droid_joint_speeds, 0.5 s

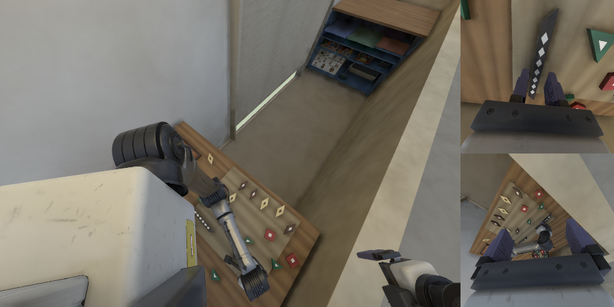R joints 84 29 -79 107 88 -99 78, 480 -80 1244, 0 0 -100, 0 -100 0, 94. L joints 11 4 -72 98 12 -98 23, 225 -81 871, 0 0 -100, 77 64 0, 30. Torso joints 538. Base. Camera 170 63 1668, 8 46 -88, 99 -16 0

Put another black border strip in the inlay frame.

[0.00, 0.00, 0.00, 0.00, 0.00, 0.00, 0.00, 0.00, -0.01, -0.01, -0.01, -0.10, -0.01, 0.09, -0.01, 0.68, 0.000, 0.000, 0.000, 0.000]
